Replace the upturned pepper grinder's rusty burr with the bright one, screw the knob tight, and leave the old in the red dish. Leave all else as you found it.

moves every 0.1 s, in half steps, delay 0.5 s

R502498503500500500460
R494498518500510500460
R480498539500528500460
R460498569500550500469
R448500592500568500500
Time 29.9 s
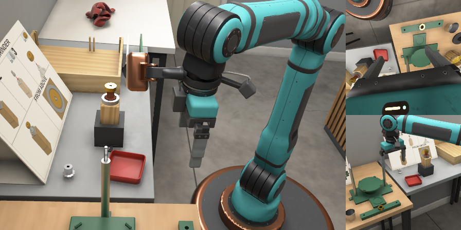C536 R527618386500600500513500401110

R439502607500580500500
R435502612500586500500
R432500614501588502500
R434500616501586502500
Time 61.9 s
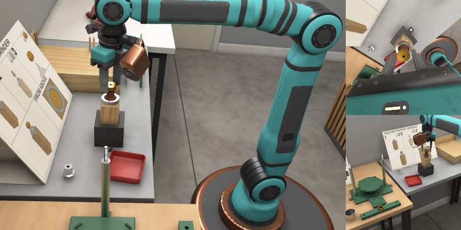C536 R479639465500600500559500581043

R502498499500634500500
R502498499500634500500
R502498499501634502500
R503498500501634502500
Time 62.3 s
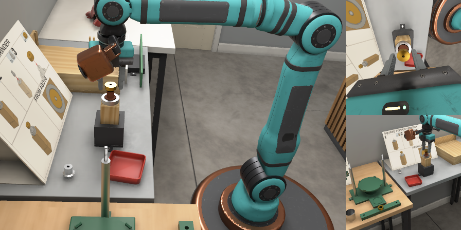C536 R479639465500600500600500501043

R503498500501634502500
R501496502500634500500
R501498502500634500500
R503498500500634500500
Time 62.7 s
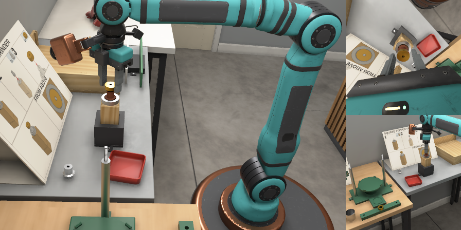C536 R479639465501600499575499434043

R503498500500634500500
R503496500502634499500
R503496500502634499500
R502498499502634499500
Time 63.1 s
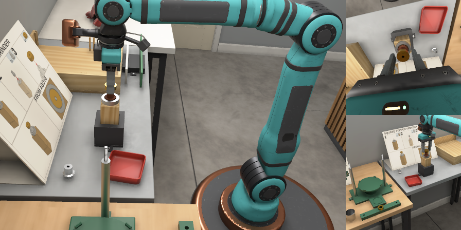C536 R479639465500600499501499400043

R502498499500634500500
R500498500499636498500
R501498502499630498500
R501498502499618498500
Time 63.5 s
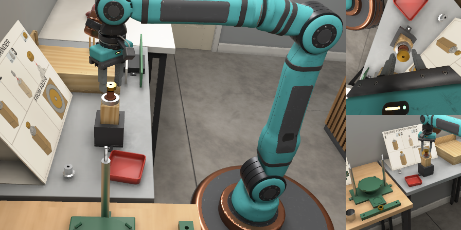C536 R479639465499600499427499432043

R503498500500588500500
R503498500500550500500
hold
hold
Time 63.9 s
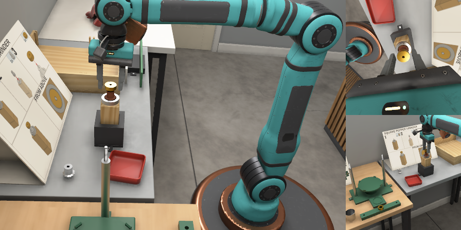C536 R479639465499600500400499509043

hold
hold
hold
hold
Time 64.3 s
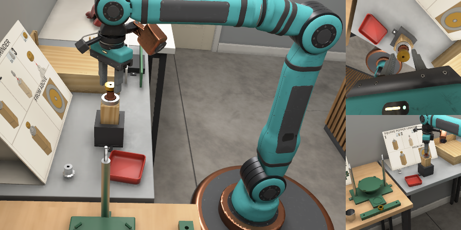C536 R479639465500600500423500564043

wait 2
R503500500500500500460
R503500500500500500460
R503498500500500500460
R503498500500500500490
R503498500500482500490
R503498500500448500490
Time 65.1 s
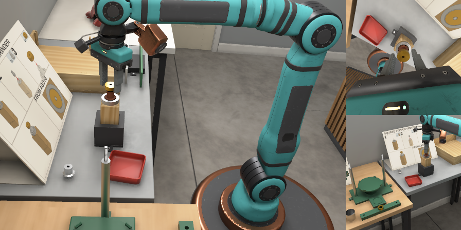C536 R479639465500600500423500564043

R501498502500410500500
R500498500500384500500
R500498500500372500500
R502498499501368502500
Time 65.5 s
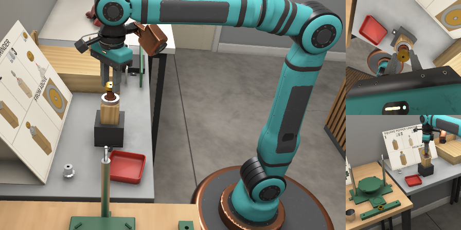C536 R479639465500600500423500564031

R503498500500366503500
R503498500500366503500
R501498502498366501500
R500498500500366500500
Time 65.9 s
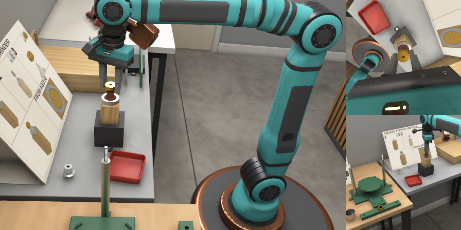C536 R479639465500600500403500523031

R500498500498364501500
R503498500500364503500
R503498500500366503500
R503498500500366503500
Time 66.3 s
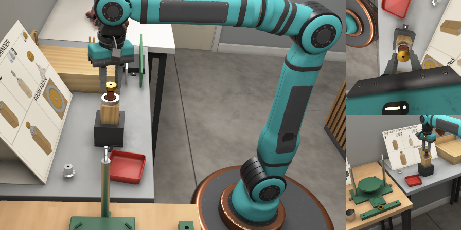C536 R479639465500600500423500436031

R500498500498366501500
R500498500498366501500
R500498500498366501500
R502498499498366501500
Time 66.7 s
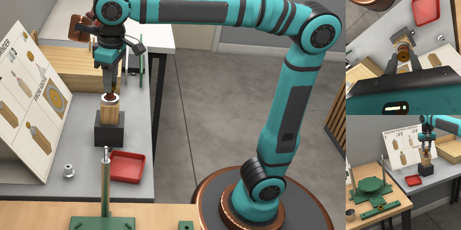C536 R479639465501600500486500401031

R502498499498366501500
R502498499498366501500
R502498499498366501500
R502498499500364500500
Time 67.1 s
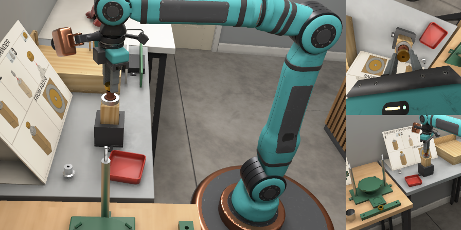C536 R479639465500600500571500430031

R502498499500364500500
R502500499500366500500
R503500500500372500500
R503500500499382498500
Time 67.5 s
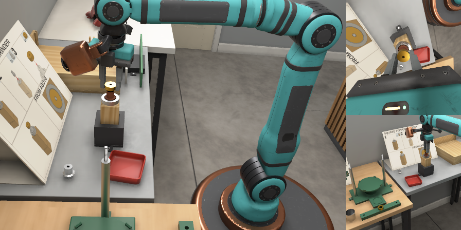C536 R479639465500600500600500496031

R503496500499410498500
R503488500500450500500
R503480500
R503476500
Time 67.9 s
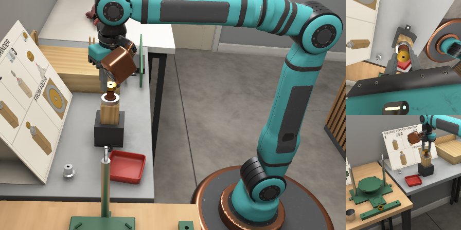C536 R479639465499600500570500572031

R500480500500500500500
R500488500
hold
R503496500
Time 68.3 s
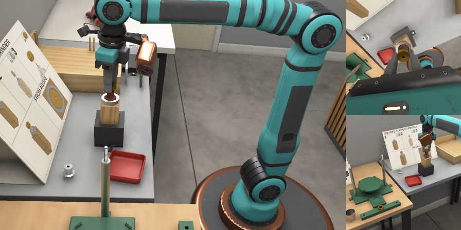C536 R479639465500600499518501598031

hold
hold
R500482516500516500500
R496470534500536500500
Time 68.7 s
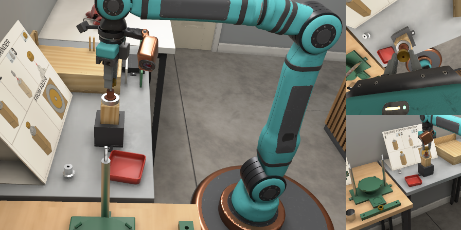C536 R479636465500600500517500599031

R490474564500568500500
R486492585500590500500
R485518591500606500500
R488536586500612500500
R493552572500614500500
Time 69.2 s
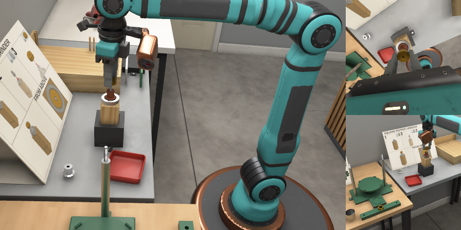C536 R479633467500600500525500597031

R496562559501614502500
R497568548501612502500
R498572540503612500500
R500576533500614500500
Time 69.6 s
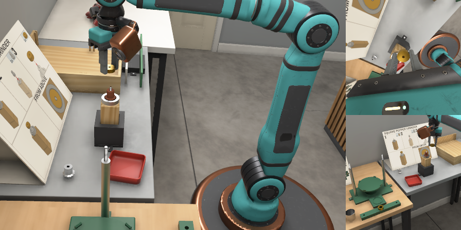C536 R476634481500600499570500571031

R500578526500614500500
R503582520501614502500
R502586516501612502500
R501594512501612502500
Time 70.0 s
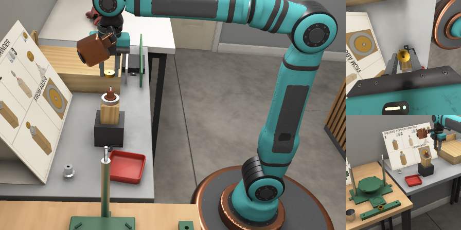C536 R475645491500600499600500509031

R502598509501608502500
R502590506500590500500
R502574503500568500500
R503554500500540500500
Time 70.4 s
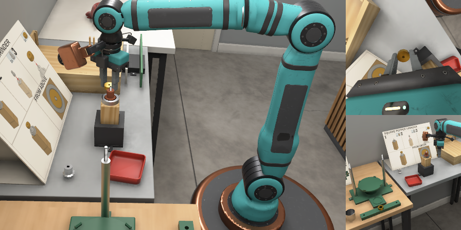C536 R475660496500600499581499441031

R503536500
R502518499
hold
hold
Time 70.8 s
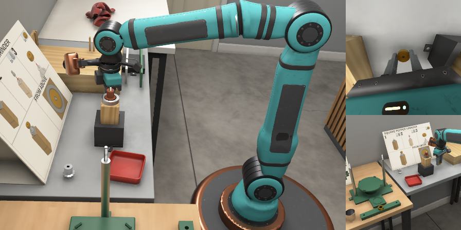C536 R475679498500600499527499404031

R502500499500500500517
hold
hold
hold
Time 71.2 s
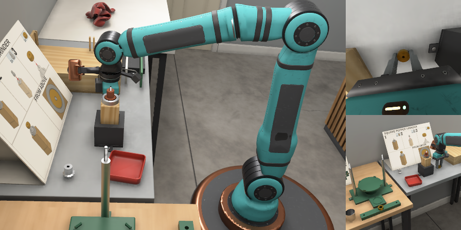C536 R475684498500600499519500402031

R503492500
R503476500501500502500
R506454498501500504500
R513426490501500514500
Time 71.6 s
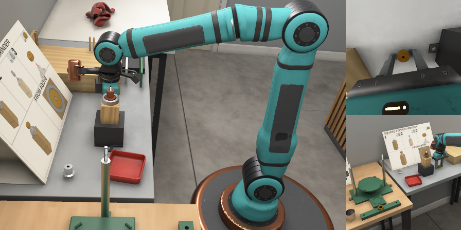C536 R475684498500600500519500402048

R521408481500500526500
R528394471500502538500
R532388462499502547500
R532386457495502552500
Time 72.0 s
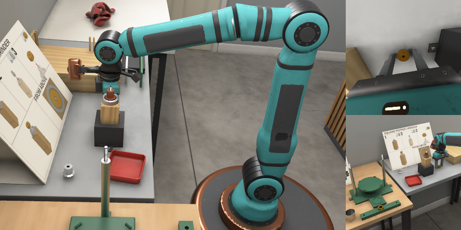C536 R475681498499600500519500402048

R533388451492502555500
R532392444491500556500
R530396435488500556500
R527412425487500551500
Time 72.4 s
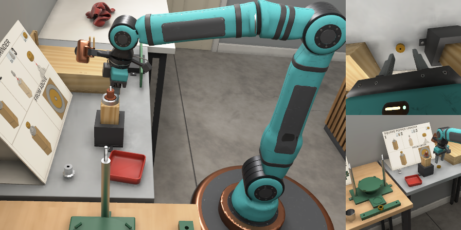C536 R478666494483599500518503402048

R518434417486498544500
R503472416487498536500
R485504426488498530500
R472526448490498520500
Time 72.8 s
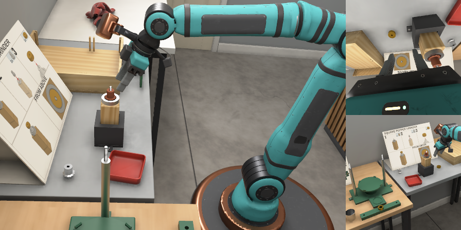C536 R484644484448585496516505401048

R466530470494498512500
R464528487
R468524492
R479516496
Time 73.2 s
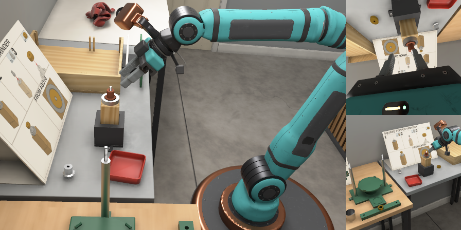C536 R486636471431572491515502401048

hold
hold
hold
R502498499500500500460
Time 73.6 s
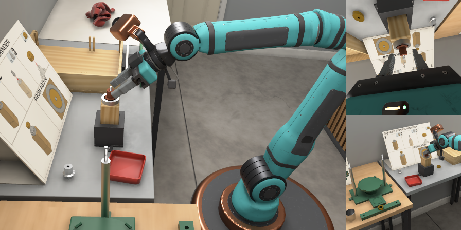C536 R479642465426566488516500401048

R502498499500500500460
R503498500500500500460
hold
hold
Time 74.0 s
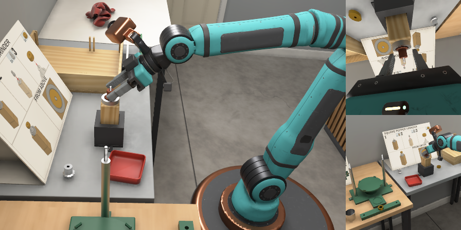C536 R478643465426566488516500401048

hold
R500488500
R500470500
R503450500
R503440500
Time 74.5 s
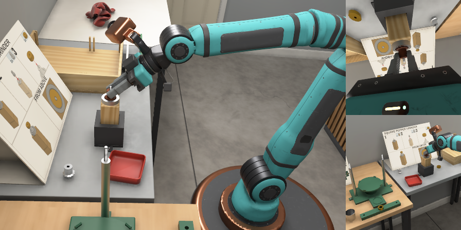C536 R478643465426566488516500401019

R503438500
R502438499
R510448487
R524462466
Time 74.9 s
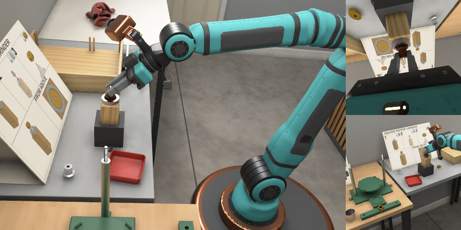C536 R478639465426566488516500401019

R537492440500496500500
R546528420500490500500
R545564411500484500500
R542588414500478500500
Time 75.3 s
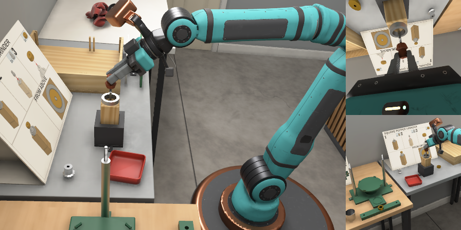C536 R478629465426566488516500401019

R536600420499476498500
R533608428499474498500
R528612435499476498500
R524616443498478501500
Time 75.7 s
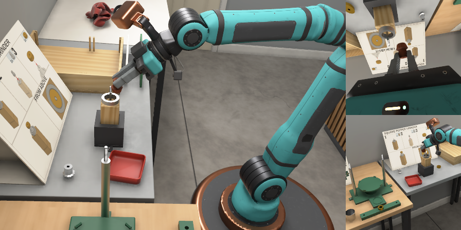C536 R484630454426566486519500402019

R518606452498484501500
R514588466
R510558480
hold
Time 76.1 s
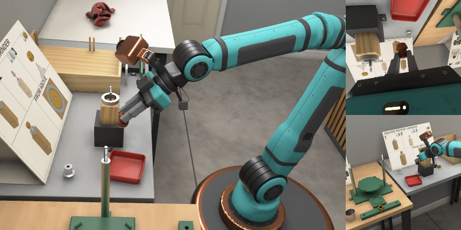C536 R490651439430566474534500406019

R505506496
hold
hold
R501498502
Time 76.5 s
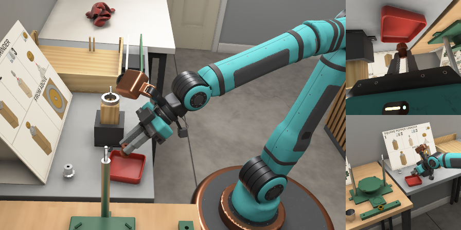C536 R493666432431566469541500409019

R501508502
R500528503
R500542503
R498542501
R501528502
R503514500
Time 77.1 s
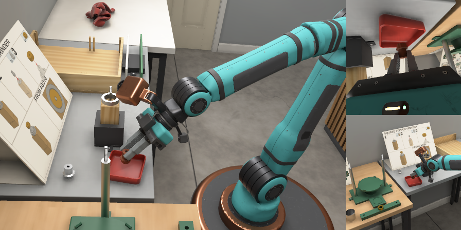C536 R493669431431566469541500409019

hold
hold
hold
R500498500500500500528
